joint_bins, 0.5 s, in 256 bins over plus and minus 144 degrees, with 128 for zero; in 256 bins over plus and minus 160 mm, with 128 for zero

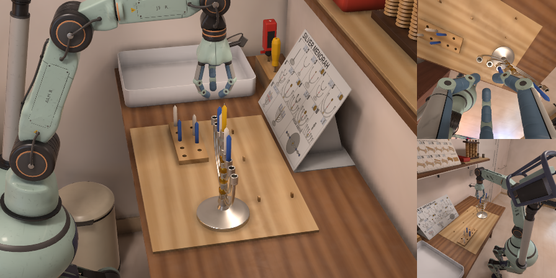R joints 12 4 70 2 95 88, 433 -81 333, -1 -1 -100, -17 -99 1, 26, tips 0 -22 146, 18 10 146, -18 10 146. Torso joints 143. Base. Camera 26 -1601 1201, 21 81 -54, 97 -25 0

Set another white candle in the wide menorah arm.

114 125 138 125 121 148 47 128 128 128 128 128 128 128 128 128 128 128 128 128
